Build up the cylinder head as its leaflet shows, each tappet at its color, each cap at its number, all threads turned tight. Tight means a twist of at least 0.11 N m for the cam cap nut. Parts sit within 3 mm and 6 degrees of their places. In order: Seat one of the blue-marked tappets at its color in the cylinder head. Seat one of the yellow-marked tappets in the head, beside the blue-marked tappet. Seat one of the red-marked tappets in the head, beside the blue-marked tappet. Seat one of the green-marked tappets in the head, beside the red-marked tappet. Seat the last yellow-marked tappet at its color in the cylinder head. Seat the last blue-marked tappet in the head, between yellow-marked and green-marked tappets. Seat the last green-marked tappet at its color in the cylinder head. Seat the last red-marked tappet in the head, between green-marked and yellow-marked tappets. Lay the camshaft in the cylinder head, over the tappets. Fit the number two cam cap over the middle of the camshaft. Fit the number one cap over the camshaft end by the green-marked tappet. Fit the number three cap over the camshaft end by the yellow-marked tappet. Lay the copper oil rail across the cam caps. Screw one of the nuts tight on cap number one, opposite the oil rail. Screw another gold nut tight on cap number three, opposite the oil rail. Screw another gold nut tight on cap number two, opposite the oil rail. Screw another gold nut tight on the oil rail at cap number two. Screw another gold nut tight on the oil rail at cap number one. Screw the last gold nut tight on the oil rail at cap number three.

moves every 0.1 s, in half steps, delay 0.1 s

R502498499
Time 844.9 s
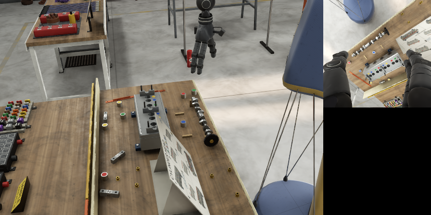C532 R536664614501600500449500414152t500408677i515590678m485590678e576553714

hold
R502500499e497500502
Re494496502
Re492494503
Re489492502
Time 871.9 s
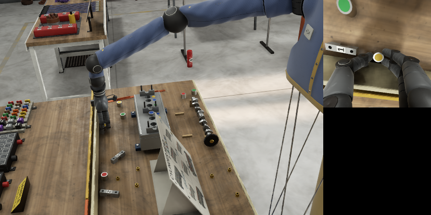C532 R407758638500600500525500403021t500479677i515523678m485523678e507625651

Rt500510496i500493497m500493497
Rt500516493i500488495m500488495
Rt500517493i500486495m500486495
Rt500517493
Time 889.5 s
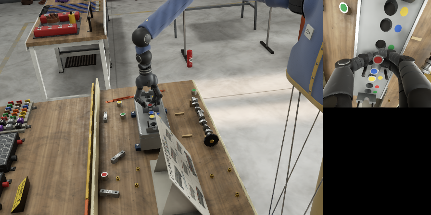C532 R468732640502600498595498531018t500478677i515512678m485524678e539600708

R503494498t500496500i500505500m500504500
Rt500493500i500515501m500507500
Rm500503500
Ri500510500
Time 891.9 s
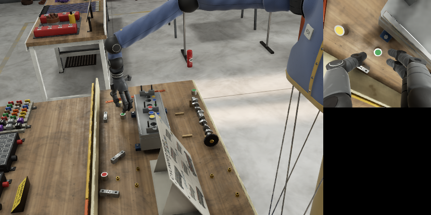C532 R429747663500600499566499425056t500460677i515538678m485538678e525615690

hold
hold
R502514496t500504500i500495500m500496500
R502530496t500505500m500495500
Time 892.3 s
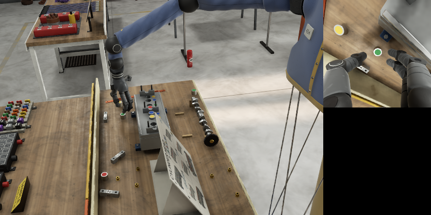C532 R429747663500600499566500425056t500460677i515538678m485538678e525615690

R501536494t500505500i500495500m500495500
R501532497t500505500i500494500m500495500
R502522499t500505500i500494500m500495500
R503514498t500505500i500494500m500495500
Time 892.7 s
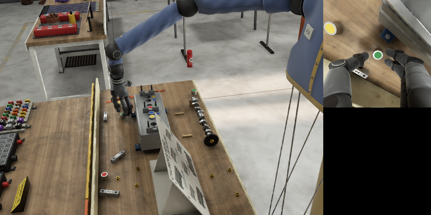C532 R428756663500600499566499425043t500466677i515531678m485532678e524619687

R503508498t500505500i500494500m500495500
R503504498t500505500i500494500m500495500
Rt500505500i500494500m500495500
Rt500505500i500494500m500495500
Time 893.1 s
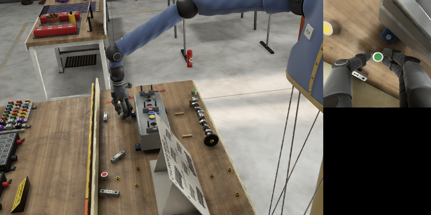C532 R428758662500600499567499425030t500473677i515524678m485526678e523621686

Rt500505500i500494500m500495500
Rt500505500i500494500m500495500
Rt500500499i500500499m500495500
Rt500499499i500500499m500495500
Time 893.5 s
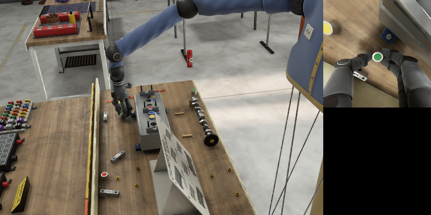C532 R428758662500600499567500425021t500476677i515520679m485520678e523621686

Rt500506498i500494498m500498499
Rt500513496i500490497m500495497
Rt500516495i500488496m500493496
Rm500491497
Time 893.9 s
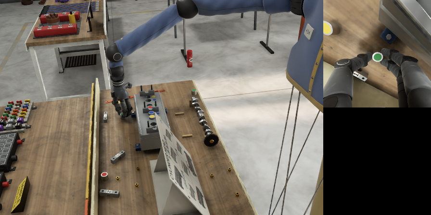C532 R428758662500600499567500425019t500477676i515520678m485519678e523621686

hold
Rt500513496i500488496
R503492498
R503472498500498500500
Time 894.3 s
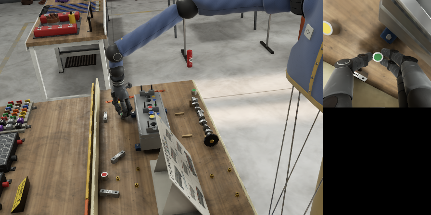C532 R428758662500600499567500425019t500478676i515520678m485519678e523621686

R504448499500492500500
R506422498500478500500
R511404495502466499500e503444515
R519394492502454499500t500514494i500486495m500490496e506438520
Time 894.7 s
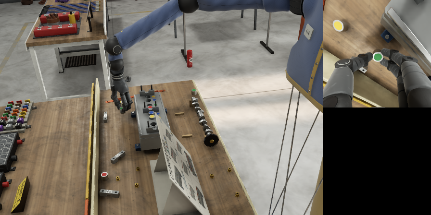C532 R429746662500600499575500433019t500478677i515520678m485519678e525615690

R528394489500444500500t500516494i500485495m500489496e510438527
R544402483499440498500t500518493i500484494m500487495
R561418477501438497500
R581446471501436497500
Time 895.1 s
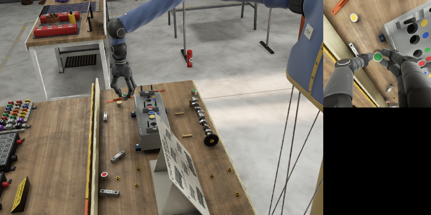C532 R436725659499600500595501469018t500478676i515520678m485519678e530600698

R594470465499438498500i500483494
R602490462499442498500
R601502460501448497500
R588516466501460497500e521498522
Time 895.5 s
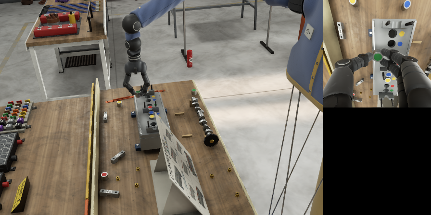C532 R456719652499600500599501514018t500478676i515519678m485519678e539595709

R566526473499474498500
R536534486499488498500
R514536493499496498500t500515494i500485495m500490496
R503520498t500512496i500487496m500492497
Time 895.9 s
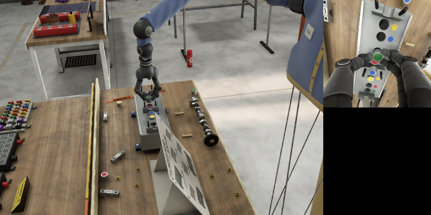C532 R467726648500600500595500530018t500478676i515519678m485519678e543595712

hold
hold
hold
hold
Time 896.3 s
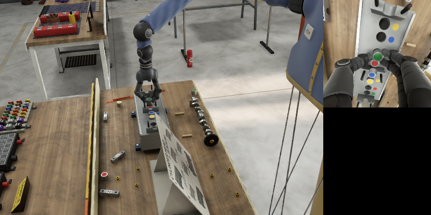C532 R468728648500600500595500530019t500478677i515519678m485519678e543597712

hold
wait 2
R501498497
hold
hold
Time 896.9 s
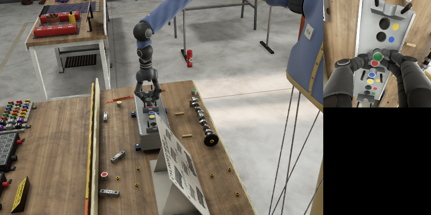C532 R467728648500600500595500530019t500478677i515519678m485519678e543597712

hold
R503496498
R502500496
R502502496502500499500
R502502496
R501504497
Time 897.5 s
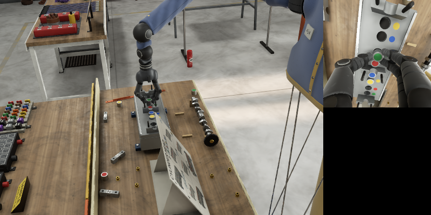C532 R467729648500600500595500530019t500478677i515519678m485519678e542597711

R501506497
R503504498
R503504498
R503506498
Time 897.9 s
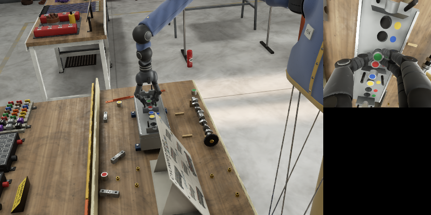C532 R467731647501600500595499530019t500478677i515519678m485519678e541598711

R502508499t500513495i500486494
R502508499t500515495i500484494m500490497
R502504496t500512496i500487495m500492498
R502500496
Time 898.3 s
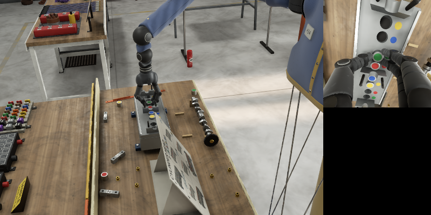C532 R467733648501600500595499530019t500478677i515519678m485519678e541599710

hold
Rt500514495i500485495m500490497
Rt500515494i500484494m500490496
Rt500516494m500489496
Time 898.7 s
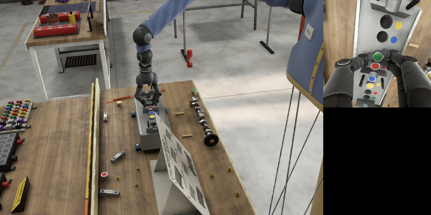C532 R467733648500600500595499530018t500478677i515519678m485519678e541599710

Rt500508497i500492497m500495498
R503494498t500499500i500499500m500500501
Rt500498500i500501500m500502500
R502492499t500497500i500503500m500503500
R502492499t500497500i500504500m500504500
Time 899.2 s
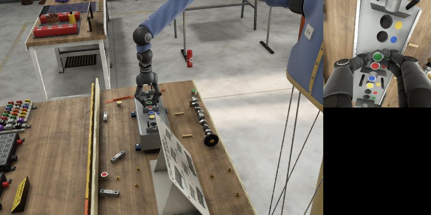C532 R467733647500600500595499530023t500476677i515521679m485520678e541599710

Rt500493500i500509500m500508500
R503496498t500495500i500507500m500508500
hold
Rm500502500
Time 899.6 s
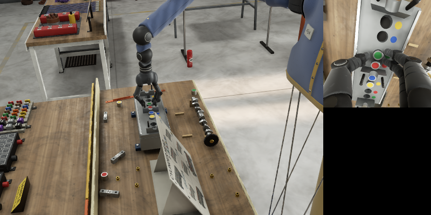C532 R467732647500600500595499530036t500470677i515529679m485528678e541599711

R503486498t500493500i500507500m500507500
R503466498t500491500i500509500m500509500
R499440503
R490420511498502501500
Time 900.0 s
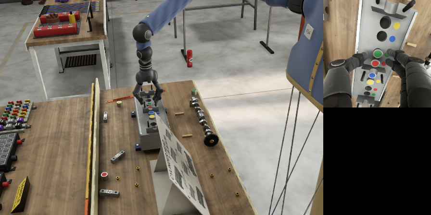C532 R467728648500600500595499530051t500463677i515536679m485536679e542598711

R476418525498506501500
R456432543500508500500e499470498
R440452558502508499500
R433468565502510499500
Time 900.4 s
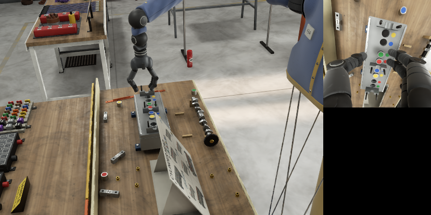C532 R460712655499600499597501526055t500461677i515538679m485538679e545591714

R432482568500512500500
R431490569501512502500
R432496571501512502500
R431500569501512502500e463504465
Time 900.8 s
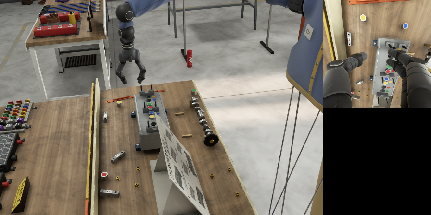C532 R444710670500600499598500518055t500460677i515538679m485538679e541590710

R434514567503512501500
R436530563503512501500
R443550556502512503500
R452566548502512503500
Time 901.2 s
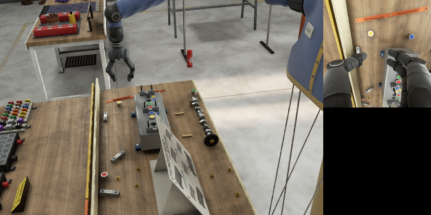C532 R429715685501600499600499509055t500460677i515538679m485538679e532592702

R465580537502510503500
R476590525502510503500
R487588516502508503500
R495580508501506502500
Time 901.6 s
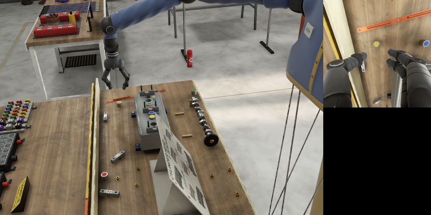C532 R421733693501600499600499501055t500460677i515538679m485538679e525603691

R499566503501504502500
R502548499502504503500
R505528497
hold
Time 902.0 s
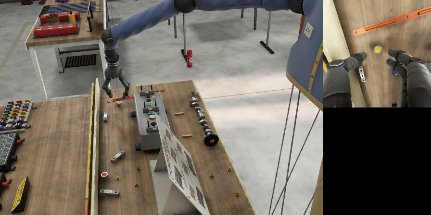C532 R420746694500600499600500497055t500460677i515538679m485538679e522614685

hold
R503496498
hold
hold
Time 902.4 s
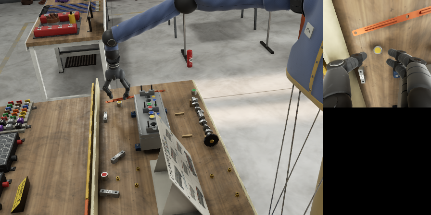C532 R420747694500600500600500497055t500460677i515538679m485538679e522614685

hold
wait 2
R506494498
hold
hold
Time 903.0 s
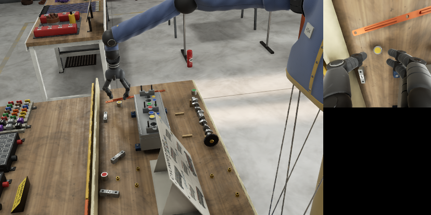C532 R421747694499600500600501497055t500460677i515538679m485538679e522614685

hold
R505514497t500506500i500494500m500494500
R507530496
R506538494t500506500i500494500m500494500
R505534497t500506500i500494500m500494500
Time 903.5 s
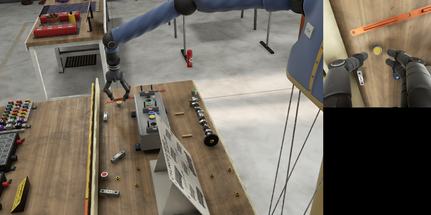C532 R421751694500600500600500497047t500465677i515534679m485534679e521617684

R504524495t500506500i500494500m500494500
R504514499t500506500i500494500m500494500
R506508498t500506500i500494500m500494500
R506502498t500506500i500494500m500494500
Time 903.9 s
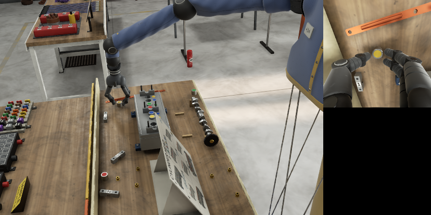C532 R421757693500600500600500497033t500472677i515528679m485528678e520621681

Rt500506500i500494500m500494500
R503496498t500506500i500494500m500494500
Rt500500499i500499499m500494499
Rm500494499
